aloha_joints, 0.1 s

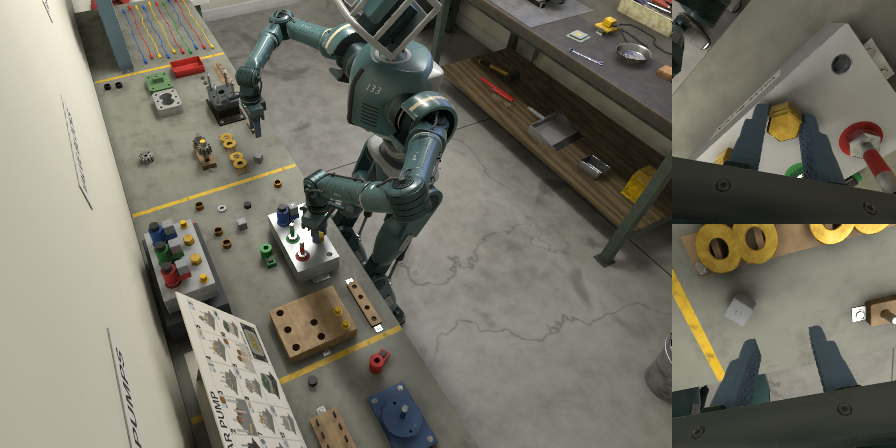R joints 76 73 -85 122 -98 85 -130, 365 -310 102, -1 -1 -100, -1 -100 1, 45. L joints 106 50 -126 124 85 -65 -164, 359 205 73, 0 0 -100, 83 55 0, 29. Torso joints 441. Base. Camera 729 1041 1160, -30 -59 -75, -90 44 1
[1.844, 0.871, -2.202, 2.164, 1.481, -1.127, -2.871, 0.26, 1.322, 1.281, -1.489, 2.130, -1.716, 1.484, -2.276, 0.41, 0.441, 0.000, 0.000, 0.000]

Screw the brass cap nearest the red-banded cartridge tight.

[1.843, 0.871, -2.202, 2.164, 1.480, -1.127, -2.871, 0.40, 1.322, 1.281, -1.489, 2.129, -1.716, 1.484, -2.276, 0.41, 0.441, 0.000, 0.000, 0.000]
